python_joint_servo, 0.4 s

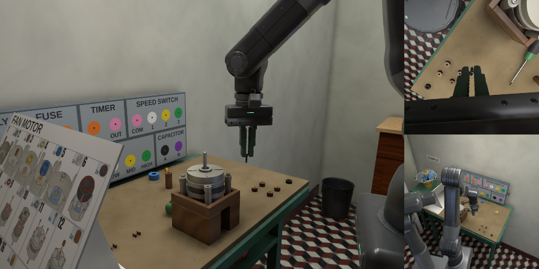R joints 1 27 107 -1 46 60, 435 -71 162, 0 -1 -100, 87 50 -1, 8. Torso joints 503. Base. Camera 243 608 381, 41 -88 -24, -91 -42 -1
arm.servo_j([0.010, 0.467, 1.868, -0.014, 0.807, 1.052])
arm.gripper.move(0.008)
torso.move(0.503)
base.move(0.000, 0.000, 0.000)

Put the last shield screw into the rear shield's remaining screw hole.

arm.servo_j([-0.222, 0.396, 1.801, -0.004, 0.945, 1.276])
arm.gripper.move(0.000)
